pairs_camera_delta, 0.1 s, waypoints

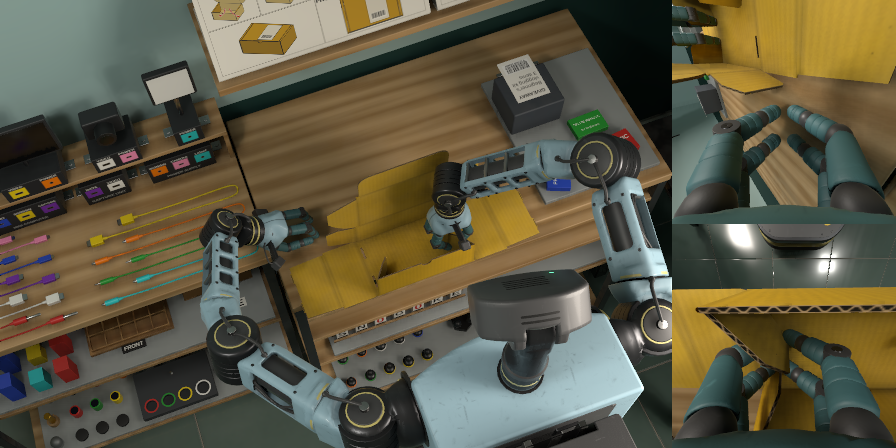R 235 28 1856, 9 46 88, -94 34 -9, 0, tips 18 -9 130, 19 6 130, -19 2 128, -19 -13 130. L -60 13 1870, 75 0 66, -56 54 63, 6, tips 18 11 131, 19 -11 131, -19 -11 131, -19 12 131. Base. Camera 2504, -8 -47 -88

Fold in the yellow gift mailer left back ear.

R: position x=-2 y=+3 z=+8 rotation rx=+0.0 ry=-0.3 rz=+0.4 thumb thumb_x=+1 thumb_y=+11 thumb_z=-4 index index_x=+0 index_y=-14 index_z=-7 middle middle_x=+0 middle_y=-9 middle_z=-5 ring ring_x=+0 ring_y=+15 ring_z=-6 | L: position x=+21 y=-1 z=+1 rotation rx=+0.1 ry=-0.6 rz=-0.2 grip=+1 thumb thumb_x=+0 thumb_y=+0 thumb_z=+0 index index_x=+0 index_y=-1 index_z=+0 middle middle_x=+0 middle_y=+0 middle_z=+0 ring ring_x=+0 ring_y=+0 ring_z=+0 | base forward=+0 left=+0 turn_left=-0.1
